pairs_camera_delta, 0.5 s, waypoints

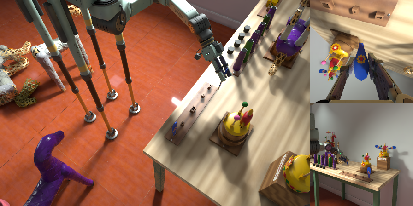R 304 -121 957, 49 86 15, 56 -44 70, 35. Base. Camera 882, -2 -55 -84

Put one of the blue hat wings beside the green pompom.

position x=+59 y=+33 z=-40 rotation rx=-26.6 ry=-15.4 rz=+11.8 grip=-2
